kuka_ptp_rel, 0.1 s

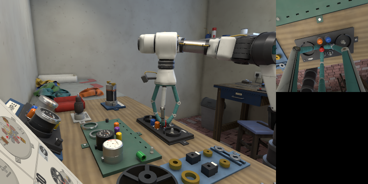R joints 106 51 -101 111 -85 85 2, 468 -161 886, 0 0 -100, -53 -85 0, 18, tips 0 -15 199, 12 7 200, -14 8 199. Torso joints 277. Camera 746 386 1126, -30 -93 -20, -95 30 1

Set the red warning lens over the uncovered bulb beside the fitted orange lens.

GRIP(22.4)
SET_thumb({thumb_x 0.0, thumb_y -1.2, thumb_z 0.0})
SET_index({index_x 1.2, index_y 0.2, index_z 0.0})
SET_middle({middle_x -2.1, middle_y 0.4, middle_z 0.1})
